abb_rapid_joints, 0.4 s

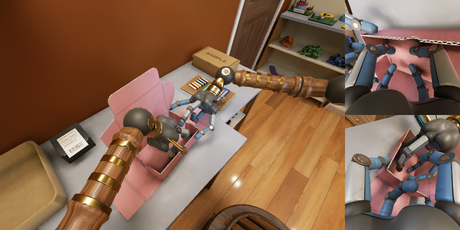R joints 69 41 -94 91 102 -67 10, 605 -96 67, -1 89 -45, 100 1 -1, 169, tips 0 -59 179, 72 0 179, -1 130 167, 26 -1 113. L joints 39 59 -101 97 73 -59 12, 626 -35 34, 0 -50 -87, -71 61 -35, 59, tips 0 39 178, 39 0 179, 0 -40 179, -40 0 179. Torso joints 405. Base. Camera 379 229 623, 44 -46 -77, -73 -68 -1
T_ROB_R: MoveAbsJ [69.1,40.6,-94.3,91.2,102.2,-67.5,10.1], vmax, fine, tool0;
T_ROB_R: g_MoveTo 169.1;
T_ROB_R: Set_thumb [0.0,-58.6,178.9];
T_ROB_R: Set_index [72.0,0.2,178.9];
T_ROB_R: Set_middle [-0.8,130.0,167.3];
T_ROB_R: Set_ring [25.7,-0.5,113.3];
T_ROB_L: MoveAbsJ [39.3,58.7,-100.6,96.5,73.2,-58.5,11.9], vmax, fine, tool0;
T_ROB_L: g_MoveTo 58.8;
T_ROB_L: Set_thumb [0.0,38.6,178.3];
T_ROB_L: Set_index [39.4,0.0,178.9];
T_ROB_L: Set_middle [0.0,-39.8,178.9];
T_ROB_L: Set_ring [-40.3,0.4,178.8];
Set_torso [404.5];
Set_base [0.0,0.0,0.0];

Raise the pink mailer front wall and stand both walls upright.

T_ROB_R: MoveAbsJ [68.8,40.7,-94.1,91.0,102.2,-67.4,9.6], vmax, fine, tool0;
T_ROB_R: g_MoveTo 148.0;
T_ROB_R: Set_thumb [0.0,-35.0,176.0];
T_ROB_R: Set_index [71.9,0.2,178.8];
T_ROB_R: Set_middle [-1.8,125.0,171.3];
T_ROB_R: Set_ring [25.7,0.0,113.4];
T_ROB_L: MoveAbsJ [39.6,57.9,-101.0,96.0,72.9,-57.8,11.5], vmax, fine, tool0;
T_ROB_L: g_MoveTo 71.5;
T_ROB_L: Set_thumb [0.0,51.5,182.7];
T_ROB_L: Set_index [39.6,0.0,179.4];
T_ROB_L: Set_middle [0.0,-40.0,179.4];
T_ROB_L: Set_ring [-44.8,5.1,180.8];
Set_base [0.1,-0.1,0.0];
